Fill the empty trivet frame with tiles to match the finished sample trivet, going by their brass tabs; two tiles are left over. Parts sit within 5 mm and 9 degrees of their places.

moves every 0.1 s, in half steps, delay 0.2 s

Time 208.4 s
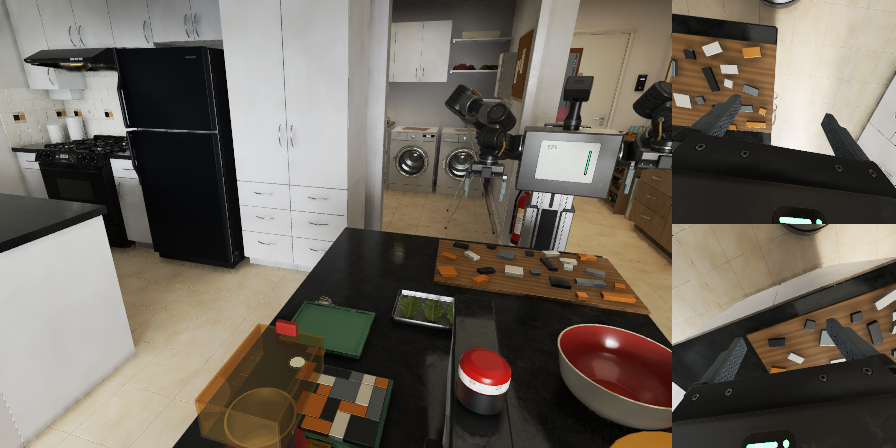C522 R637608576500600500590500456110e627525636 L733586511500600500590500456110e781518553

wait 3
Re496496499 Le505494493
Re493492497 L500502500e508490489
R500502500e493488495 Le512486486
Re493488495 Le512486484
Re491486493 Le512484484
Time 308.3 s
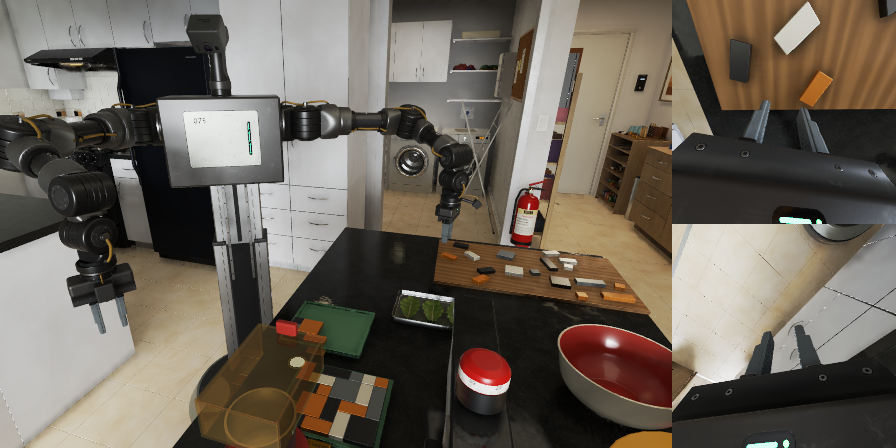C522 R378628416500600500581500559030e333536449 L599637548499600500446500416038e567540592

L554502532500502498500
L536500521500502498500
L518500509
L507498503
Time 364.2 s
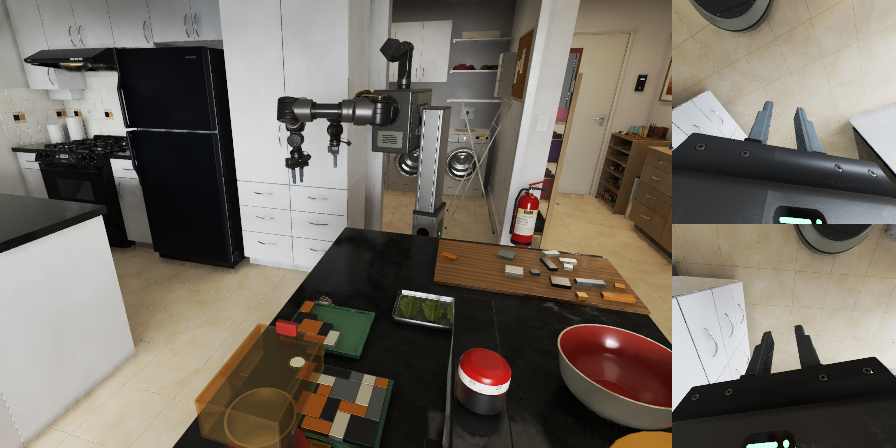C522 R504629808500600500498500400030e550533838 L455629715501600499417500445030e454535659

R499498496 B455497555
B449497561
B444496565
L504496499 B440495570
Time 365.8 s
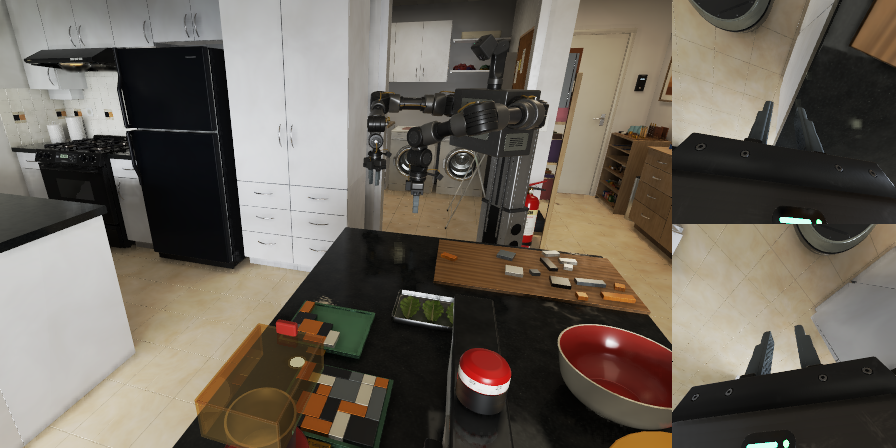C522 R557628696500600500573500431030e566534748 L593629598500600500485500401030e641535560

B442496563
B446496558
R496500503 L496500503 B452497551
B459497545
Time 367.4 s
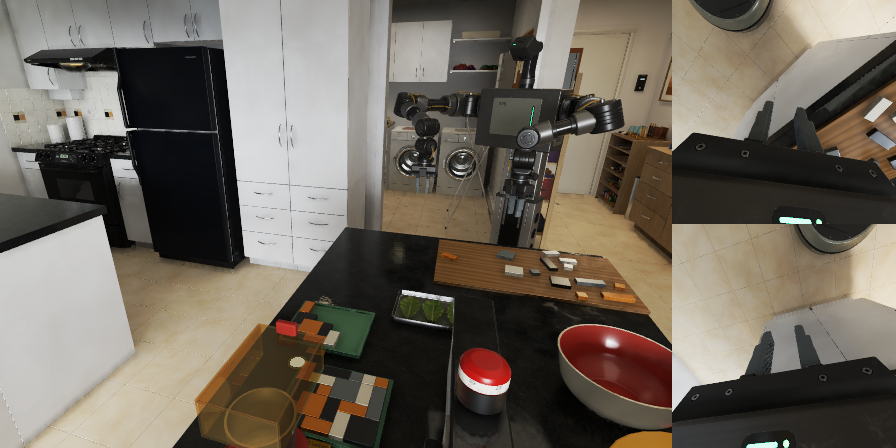C522 R601628658500600499594500467030e585534709 L674628583500600500527499404030e727535564

B564505579
B566505579
R502500498 B566506578
B563506576
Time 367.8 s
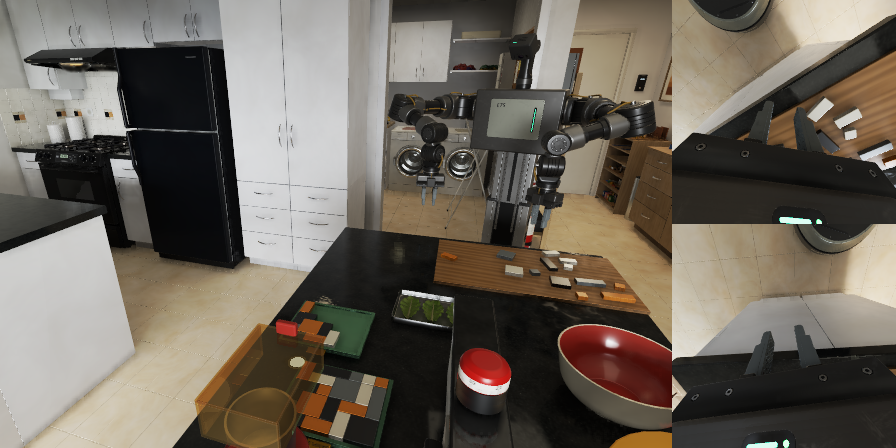C522 R598628614500600500599500486030e573534662 L685628555500600500545500411030e740535547

L506500499 B558505568
B552504559
R501496506 L501496506 B543504548
B533503537
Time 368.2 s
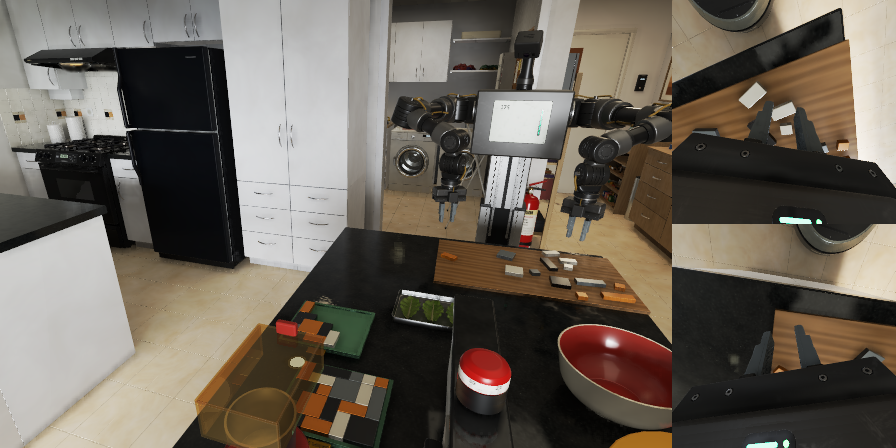C522 R605629567500600501600500507030e570534609 L702629527500600501563500422030e757535532

B522502522
R497498507 L497496507 B511502508
R495496509 L495496507
hold
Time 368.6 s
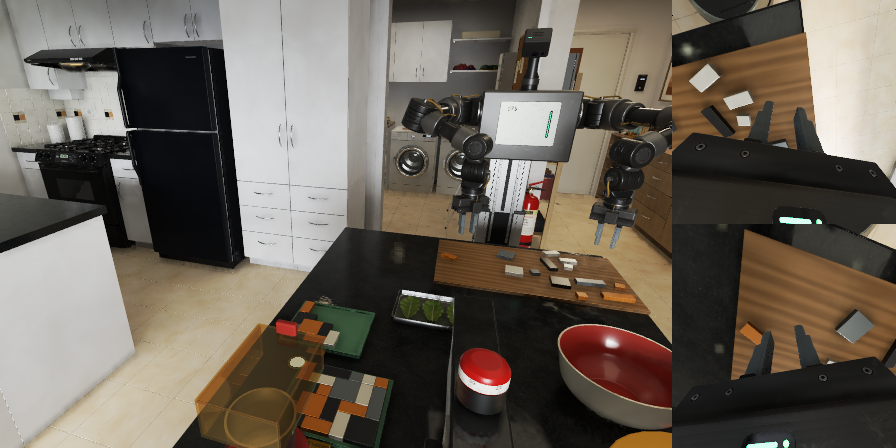C522 R613629542500600501598500519030e573534580 L714629514500600501572500430030e768535526

hold
hold
hold
hold
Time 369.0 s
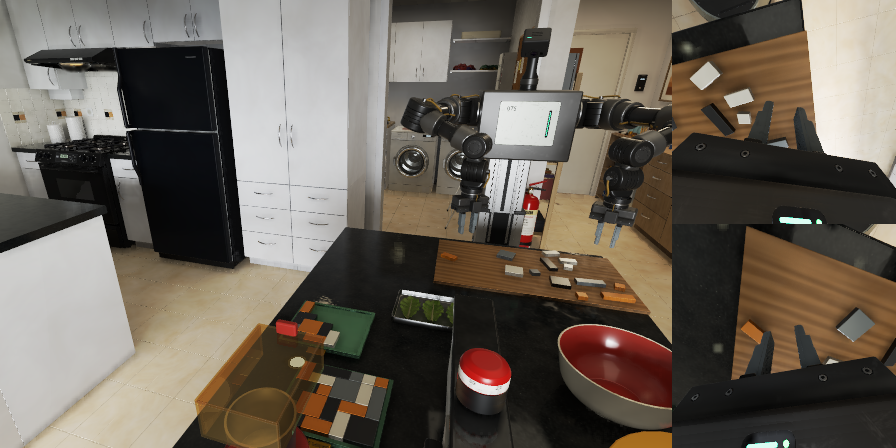C522 R612628543500600500598500519030e572534580 L713628515500600500572500430030e767535525

hold
hold
hold
hold
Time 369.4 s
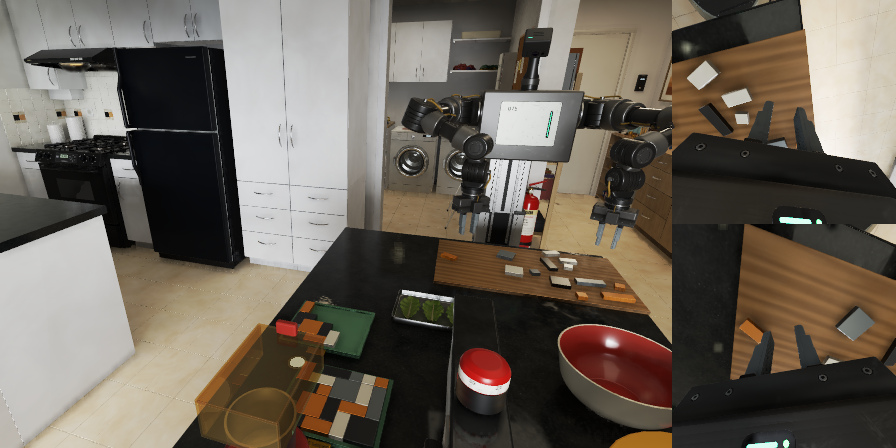C522 R612628542500600500598500519030e572534580 L713629514500600500572500430030e767535525

R526502498500486500508 L497504478500496500508 B500500500
R554504496500472500500 L491508455500492500500
R586506495500456500500 L485510429500488500500
R605506496500444500500 L482514412498486500500
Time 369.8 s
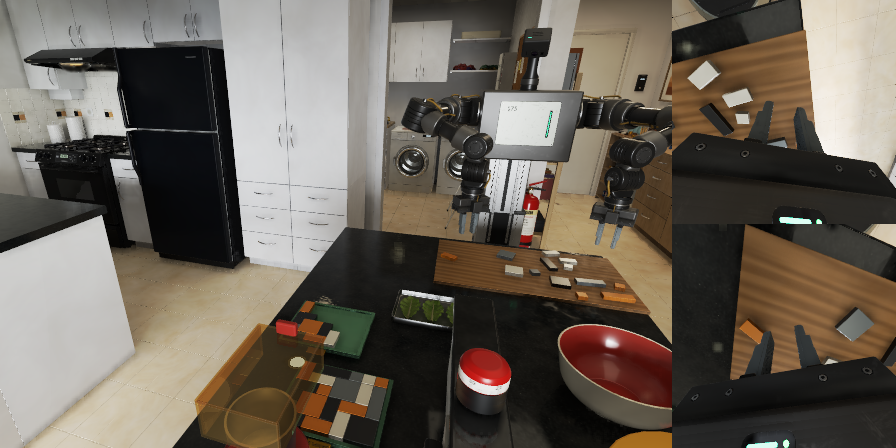C522 R614628542500600500598500522030e573534579 L713629513500600500573500431030e767535525

R615508496500438500500e585496450 L481516404498484500500
R616508494500438500500 L479518406500484500500
R616506494500440500500 L481518418500486500500
R617506496500440500500 L485522433498488500500
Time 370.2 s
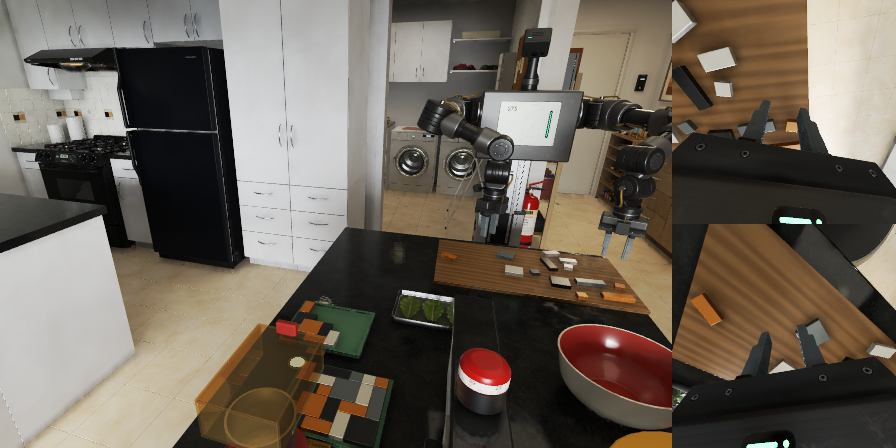C522 R633630541500600500583500555038e587534570 L710632497500600500579500438038e758538524

R617506496500438500500 L491524453496492501500
R614508494500438500500 L496522474498494500500
R616508494500440498500e608496481 L498514490
R615510496500440498500
